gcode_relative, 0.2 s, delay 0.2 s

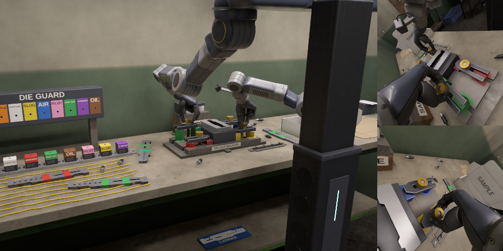R 456 -117 101, 0 0 -100, 49 -87 0, 24, tips 15 27 125, 24 66 125, 6 66 126, -10 43 56, -22 42 51. L 560 107 121, -1 0 -100, 41 91 0, 23, tips 15 -27 124, 24 -63 125, 6 -66 125, -10 -43 56, -22 -42 51. Base. Camera -778 804 518, 85 -45 -27, -46 -89 1

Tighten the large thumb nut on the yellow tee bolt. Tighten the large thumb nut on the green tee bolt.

T1 G91 G1 X0.2 Y0.3 Z-0.7 A0.0 B0.1 C9.0 S34.0
T1 M100 (thumb) -0.1 -3.6 0.1
T1 M100 (index) 0.1 3.3 0.0
T1 M100 (middle) 0.2 3.5 0.1
T2 G91 G1 X-0.4 Y-1.0 Z-0.1 A0.0 B0.1 C9.0 S32.0
T2 M100 (thumb) 0.1 2.7 0.1
T2 M100 (index) 0.3 -3.5 0.1
T2 M100 (middle) 0.0 -3.5 0.2
